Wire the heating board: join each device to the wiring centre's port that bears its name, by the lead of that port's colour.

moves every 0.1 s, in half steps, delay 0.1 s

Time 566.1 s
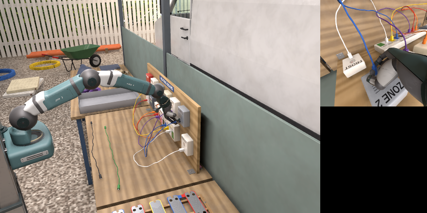C524 R521676579574560470477565572001t519535605i519557606m507545563e415594544

R513496499t501520489i504482487
R516496499t501520489i504481487
R518496502i504480487
R518494502
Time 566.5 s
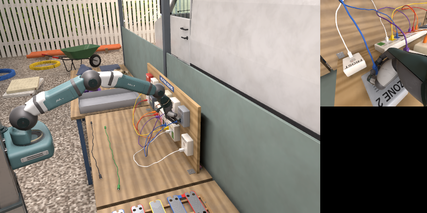C524 R522676579574560469477565572000t519536604i519557606m507545563e416596544

R519494506
Rt502519489i504481489
R518494504
hold
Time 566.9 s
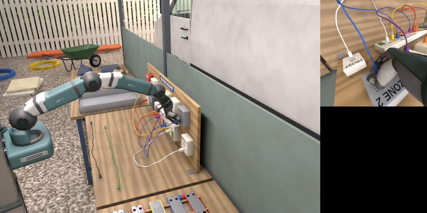C524 R523676579574560469477565572000t520537604i519556606m507545563e416597544

hold
hold
R510496502
R502498500
R498500500
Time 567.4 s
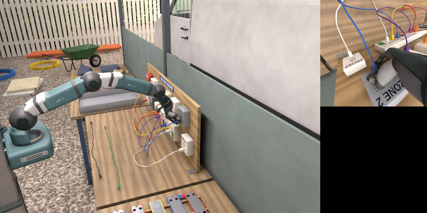C524 R523676579574560470477565572000t520537604i519557606m507545563e416597544

R497500497
hold
hold
Rt502516491i504484490
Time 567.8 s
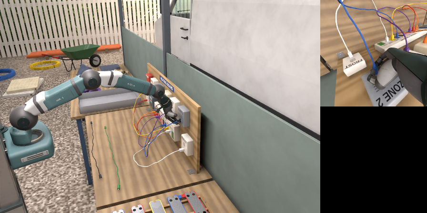C524 R522676579574560469477565572000t518537604i519556607m507545563e415595544

Rt501512494i502487493m500501498
R498500500t501508496i502491495
R498500498t501507497m500500499
Rt501510495i500489493m500500501
Rt502513493i502486491
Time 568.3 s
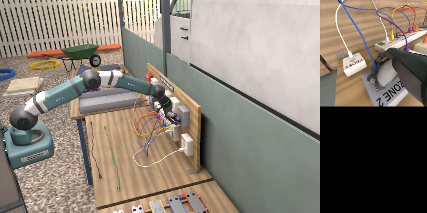C524 R522676579574560469477565572000t518537604i520556607m507546561e415595544

Rt502515492i502485490m500500501
R496500499t503517491i502483488
Rt503519489i504482487
Rt504517491i504484489
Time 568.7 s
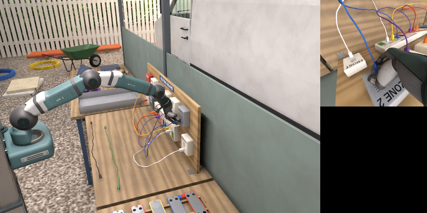C524 R522676579574560469477565572000t518538604i519554606m507545562e415595544

Rt502516490i503486489
hold
R497494503t502519488i504483489
hold
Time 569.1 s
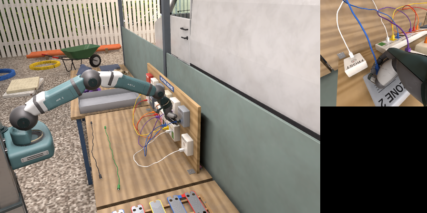C524 R522677578574560469477565572000t519541604i520551605m507545562e415595544

Rt502519487i504483488
Rt502521485i504482486
hold
R497494503t502515491i503488491m500500502
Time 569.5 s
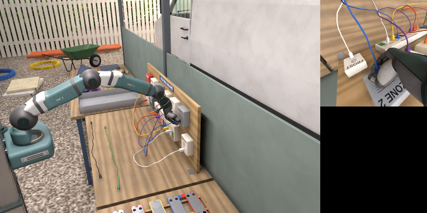C524 R522677578574560469477565572000t519541606i520550607m507545562e415594544

R497492503t500500497i500503498m500498506
Rt499488501i498515501m500499507
Rt499487501i498517501m500499509
Rt498485503i498515501m499500508
R500498498t499492501
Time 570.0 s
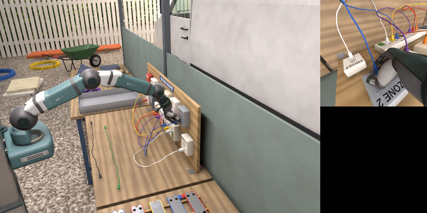C524 R521676579574560470477565572008t518531606i518564607m507544571e415594544

Rt499497500i499502500
R500498498i500499500
R491484504504508501500
R479470514510516502500t500501500
